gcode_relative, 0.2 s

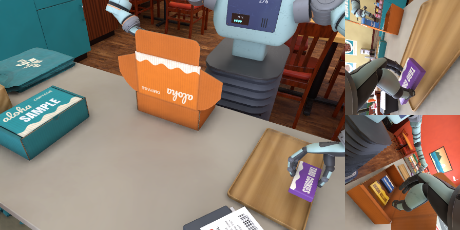R 391 -274 975, 20 18 -96, -6 98 17, 30, tips 12 18 104, 17 61 105, 3 61 105. L 596 298 870, 44 -6 -90, 13 99 0, 49, tips 12 -9 104, 18 -69 105, 4 -70 105. Base. Camera 1125 189 1373, -71 -36 -60, -46 89 1

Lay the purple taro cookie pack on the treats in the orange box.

T2 G91 G1 X-21.4 Y-22.5 Z25.8 A0.1 B0.0 C0.9 S33.7
